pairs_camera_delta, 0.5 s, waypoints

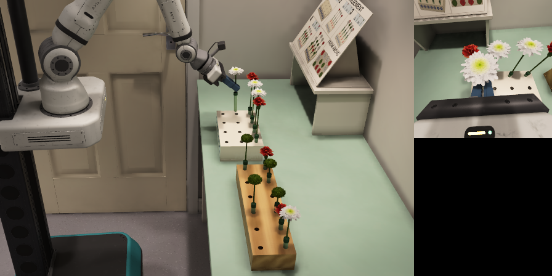R 101 -179 1730, 75 52 41, 9 53 -85, 3. Base. Camera 1750, 2 -85 -53

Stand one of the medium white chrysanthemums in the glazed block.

position x=+3 y=+0 z=+31 rotation rx=+0.2 ry=-1.7 rz=-1.4 grip=-2 | base forward=+0 left=+0 turn_left=+0.0
